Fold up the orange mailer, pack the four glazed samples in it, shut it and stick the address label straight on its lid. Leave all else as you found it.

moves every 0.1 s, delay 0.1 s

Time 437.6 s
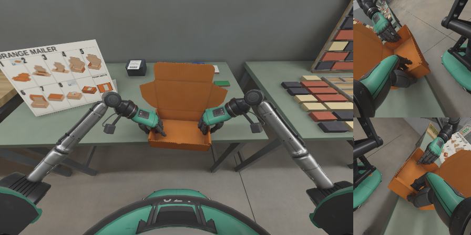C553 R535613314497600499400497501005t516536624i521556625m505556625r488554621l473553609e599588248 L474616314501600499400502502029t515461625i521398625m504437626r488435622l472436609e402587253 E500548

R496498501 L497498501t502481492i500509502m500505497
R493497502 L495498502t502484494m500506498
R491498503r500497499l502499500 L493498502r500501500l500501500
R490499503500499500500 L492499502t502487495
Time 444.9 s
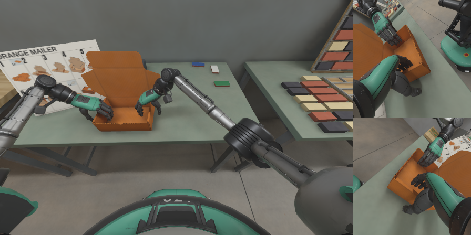C553 R469613341497600499400497491070t515504625i521589625m504589625r487589622l473591608e550576286 L408616335502600499400502491070t514496625i521410626m504411626r487410622l473410609e389572255 E500548

R500465499 L500466500
R509453499500504500500 L500448503
R526461499500512500500 L501444507
R543477499500518500500e543507494 L502456508
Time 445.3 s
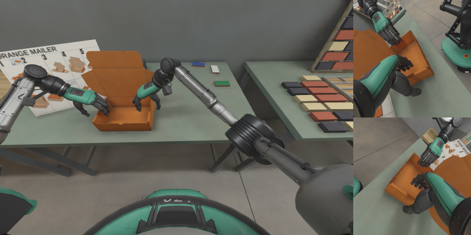C553 R470601340497600500400497493070t515504625i521589625m504589625r487590622l473591608e552573288 L408603336502600499400502491070t514496625i521410626m504411626r487410622l473410609e388569257 E500548

R555490499499520500500e552510487 L502477505
R559498498499520500500
R559501498499520500500
R559501498499520499500
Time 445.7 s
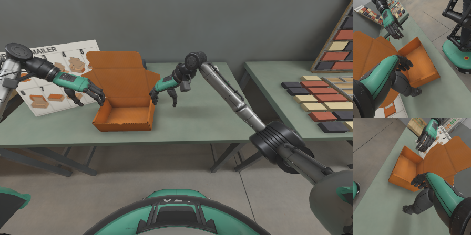C553 R491595340496600501402496521070t515504625i521589625m504589625r487590622l473591608e571578283 L408592338502600499400502492070t514496625i521410626m504411626r487410622l473410609e388565261 E500548

R559501499499520499500
R560501499499520500500
R560500499499520500500
R560499499499520499500
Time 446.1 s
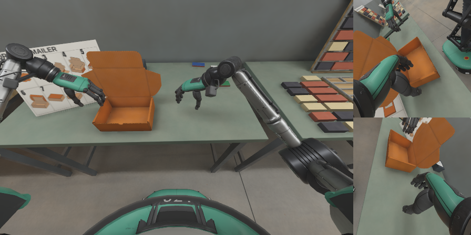C553 R517595339497600502413496549070t515504625i521589625m504589625r487590622l473591608e590580271 L408592338502600499400502492070t514496625i521410626m504411626r487410622l473410609e388565261 E500548

R559498499499520499500
R559497499499520499500
R559497499500520500500
R559498499500520500500
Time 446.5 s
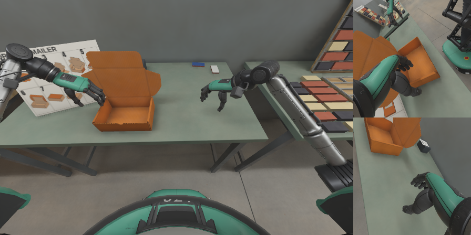C553 R542594338498600502432497573070t515504625i521589625m504589625r487590622l473591608e605577258 L408592338502600499400502492070t514496625i521410626m504411626r487410622l473410609e388565261 E500548

R559498498499520499500
R559497498499520499500e519487472
R559497499499520499500e516488473
R559498499499517500500e512489476
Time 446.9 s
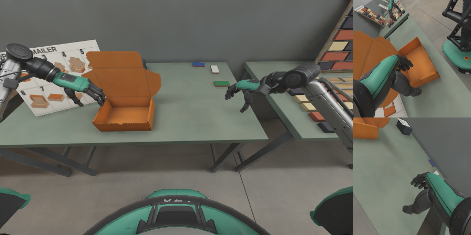C553 R568593338498600502456497590070t515504625i521589625m504589625r487590622l473591608e615571244 L408592338502600499400502492070t514496625i521410626m504411626r487410622l473410609e388565261 E500548

R560497499500511500500e509490479
R549498499500506499500
R525499499
hold
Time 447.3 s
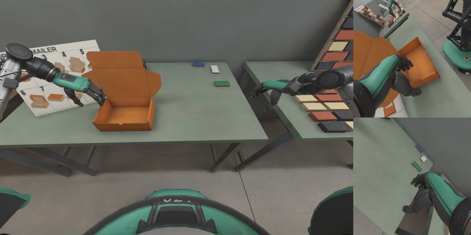C553 R592592337499600502473497596070t515504625i521589625m504589625r487590622l473591608e619568235 L408592338502600499400502492070t514496625i521410626m504411626r487410622l473410609e388565261 E500548

hold
R499500500
hold
hold
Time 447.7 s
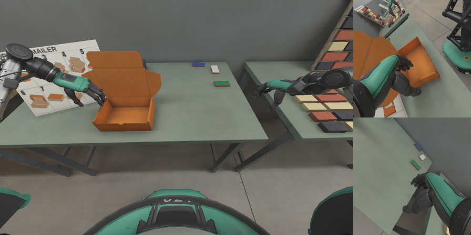C553 R593592337499600502473498596070t515504625i521589625m504589625r487590622l473591608e619567235 L408592338502600499400502492070t514496625i521410626m504411626r487410622l473410609e388565261 E500548

R501500499
hold
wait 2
B500498504
B501495513
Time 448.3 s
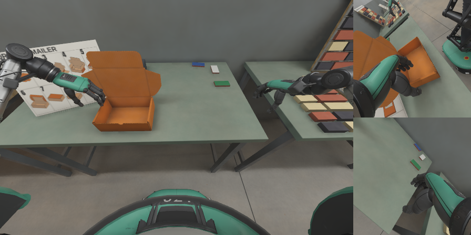C553 R593592337499600502473498596070t515504625i521589625m504589625r487590622l473591608e619567234 L408592338502600499400502492070t514496625i521410626m504411626r487410622l473410609e388565261 E500548

B503490523
B504486532
B505482541
B506479549
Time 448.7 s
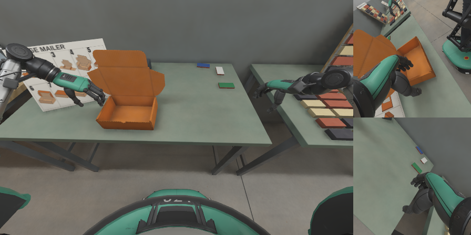C553 R594592337500600502473498596070t515504625i521589625m504589625r487590622l473591608e620567235 L408592338502600499400502492070t514496625i521410626m504411626r487410622l473410609e388565261 E500548

B507476557
R500500500 B508473564
B509470570
B510468575
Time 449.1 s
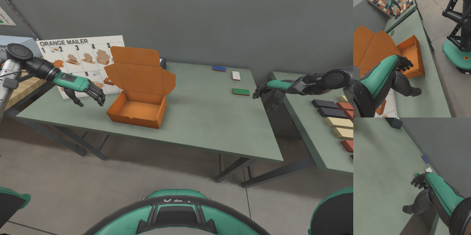C553 R593592337499600502473498596070t515504625i521589625m504589625r487590622l473591608e620567235 L408592338502600499400502492070t514496625i521410626m504411626r487410622l473410609e388565261 E500548

B511467579
B511466581
B511466582
B511466582
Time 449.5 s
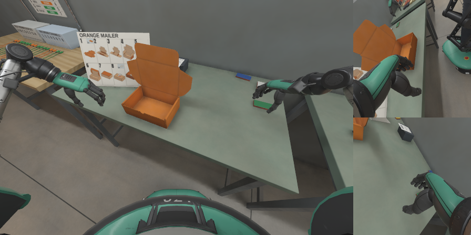C553 R593592337499600502473498596070t515504625i521589625m504589625r487590622l473591608e619567235 L408592338502600499400502492070t514496625i521410626m504411626r487410622l473410609e388565261 E500548

B511466580
B510467577
B510469574
B509471569
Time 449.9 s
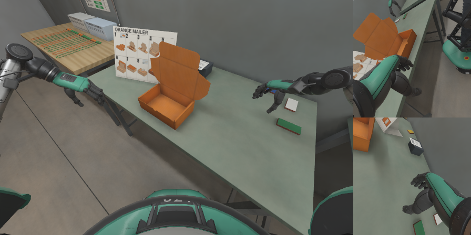C553 R593592337499600502473498596070t515504625i521589625m504589625r487590622l473591608e619567235 L408592338502600499400502492070t514496625i521410626m504411626r487410622l473410609e388565261 E500548

B508473563
B507476556
B506480548
B504483539
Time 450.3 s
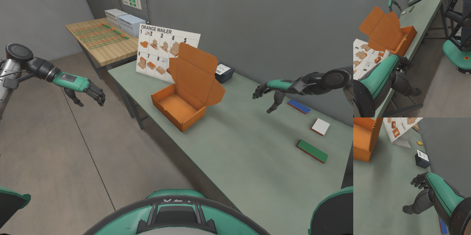C553 R593592337499600502473498596070t515504625i521589625m504589625r487590622l473591608e619567234 L408592338502600499400502492070t514496625i521410626m504411626r487410622l473410609e388565261 E500548

B503487530
B502491521
B502496511
hold
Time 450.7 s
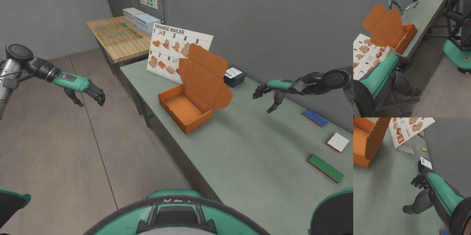C553 R593592337499600502473498596070t515504625i521589625m504589625r487590622l473591608e619567234 L408592338502600499400502492070t514496625i521410626m504411626r487410622l473410609e388565261 E500548

hold
hold
hold
hold
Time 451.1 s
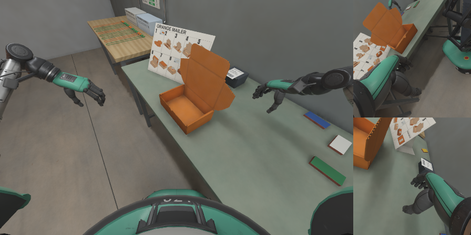C553 R593592337500600502473498596070t515504625i521589625m504589625r487590622l473591608e620567234 L408592338502600499400502492070t514496625i521410626m504411626r487410622l473410609e388565261 E500548

hold
hold
R504500500500502500500
R525503500500510500500
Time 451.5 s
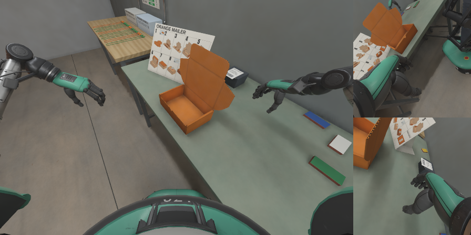C553 R593592337499600502473498596070t515504625i521589625m504589625r487590622l473591608e619567234 L408592338502600499400502492070t514496625i521410626m504411626r487410622l473410609e388565261 E500548

R548506501500518500500
R560508501499524500500
R561508501499528500500
R561509502500530500500
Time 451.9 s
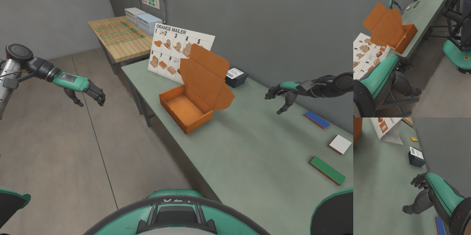C553 R610594337500600502496498600070t515504625i521589625m504589625r487590622l473591608e619568231 L408592338502600499400502492070t514496625i521410626m504411626r487410622l473410609e388565261 E500548

R560510503500530500500
R560510503499530499500
R560509503499530499500
R561507502500529500500
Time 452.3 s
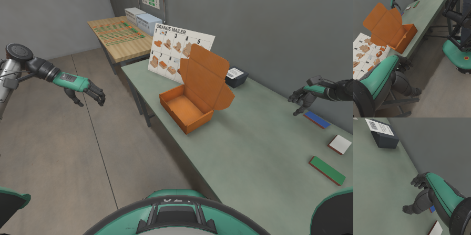C553 R636598338500600501539499592070t515504625i521589625m504589625r487590622l473591608e619568232 L408592338502600499400502492070t514496625i521410626m504411626r487410622l473410609e388565261 E500548

R561505502500529500500
R561503502499530499500
R560503502499529499500
R556511502500525499500
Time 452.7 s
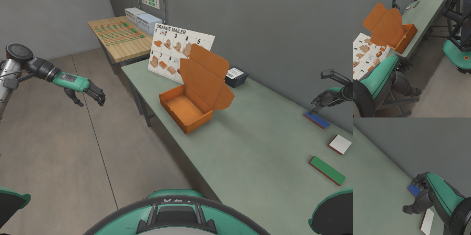C553 R662601338499600500574501567070t515504625i521589625m504589625r487590622l473591608e619566241 L408592338502600499400502492070t514496625i521410626m504411626r487410622l473410609e388565261 E500548

R548519503500520499500
R528515502500512499500
R510505501
Rm499508499
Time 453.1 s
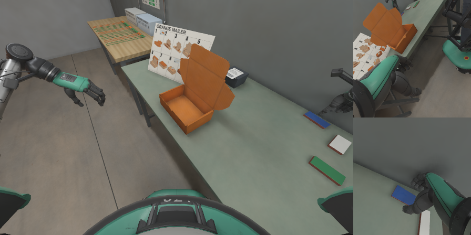C553 R681606339499600500590501543067t515504625i521589625m505583626r487590622l473591608e617564254 L408592338502600499400502492070t514496625i521410626m504411626r487410622l473410609e388565261 E500548

Rm498509499
R505501498t500499500i500502500m498512499r500502500l500502499
R502502488500501500500t500493500i500508500m498520499r500507500l500506497
R499503479500502499500t500488499i500513500m498525498r500513500l500509496
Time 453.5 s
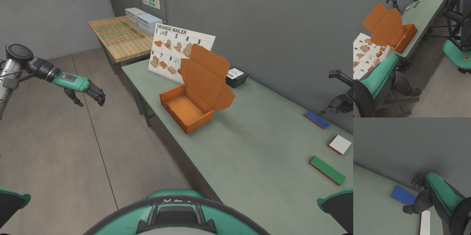C553 R681607338501600501590499543068t515504625i521589625m505584626r487590622l473591608e617564253 L408592338502600499400502492070t514496625i521410626m504411626r487410622l473410609e389565261 E500548

R498507485t500486499i500514499m499528496r500515500l499511495
R500510495m501509499
R501514501t500495499m501498501
R502517503m501495502
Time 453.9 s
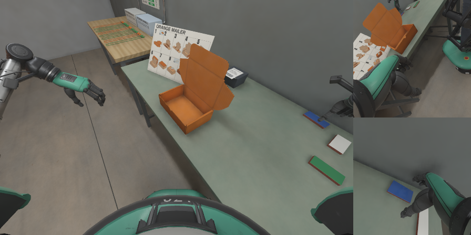C553 R680610333503600501591497541096t515489623i521605624m503612624r487606622l472603603e618566246 L408592338502600499400502492070t514496625i521410626m504411626r487410622l473410609e388565261 E500548

R502519502m501496501
R502518500
R501515500
R500511500m500501500
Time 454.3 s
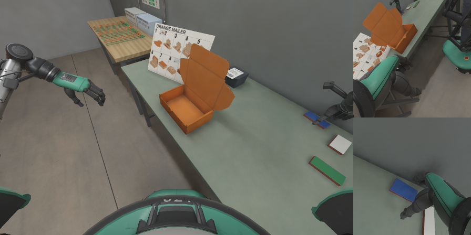C553 R681617333502600500591498541096t515488623i521605624m504605625r487607622l472604602e616568248 L408592338502600499400502492070t514496625i521410626m504411626r487410622l473410609e388565261 E500548

R499509500
R500508500
R500506500
R500503500
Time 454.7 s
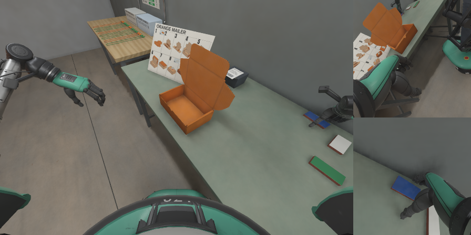C553 R681622333502600500591498541096t515488623i521605624m504606625r487607622l472604602e615569249 L408592338502600499400502492070t514496625i521410626m504411626r487410622l473410609e388565261 E500548

hold
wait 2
Rm500501500
Rt500503501i500497501m500498500r500497500l500498501
R499500499500500502500t500505501i500495501m500495500r500495500l500497502
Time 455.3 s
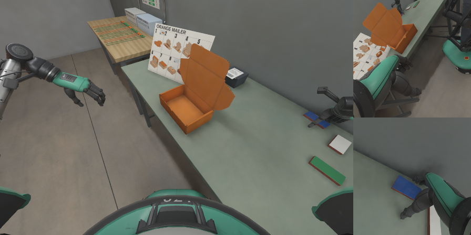C553 R681622333503600501591497541096t515488623i521605624m504606625r487607622l472604603e615569249 L408592338502600499400502492070t514496625i521410626m504411626r487410622l473410609e388565261 E500548

R497499499499500503500i500495501
Rt500505501m500494500r500496499
Rt500506501m500494501r500496500l501497501
Rt500506500i500507498m500494500r500496500l501497502
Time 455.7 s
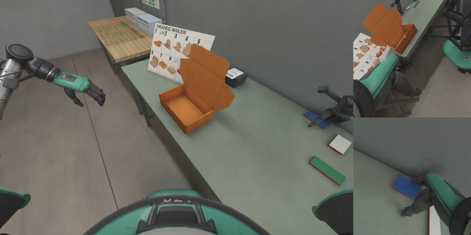C553 R680622333500600500591500541090t515494624i521596627m504601625r487601622l472601604e615569249 L408592338502600499400502492070t514496625i521410626m504411626r487410622l473410609e388565261 E500548

Rm500494500r500495500l500498501
Rt500503500l500501500
Rt500505500m500494500r500496500l500499500
Rt500505500r500495500l500498501
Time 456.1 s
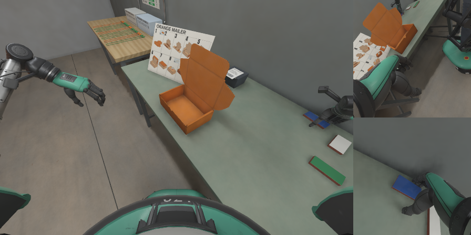C553 R680622333500600500591500541085t515500624i521602626m504597625r488596622l472599605e615569249 L408592338502600499400502492070t514496625i521410626m504411626r487410622l473410609e388565261 E500548

Rt500504500m500494501r500495500l500495502
Rt500504500m500494501r500495500l500495502
Rt500504500r500495500l500495502
Rt500504500m500495500r500495500l499494501
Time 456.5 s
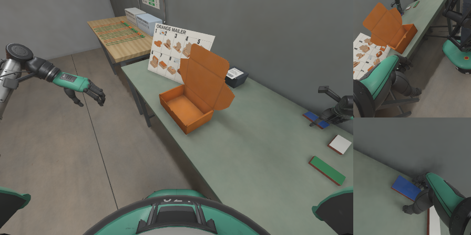C553 R680622333500600500591500541076t515505625i521602626m504592625r487590622l473591609e615569249 L408592338502600499400502492070t514496625i521410626m504411626r487410622l473410609e388565261 E500548

Rt500504500m500495500r500495500
Rt500504500m500495500r500495500l500496500
Rm500495500r500495500l500496500
Rt500503500m500495500r500495500l500496500
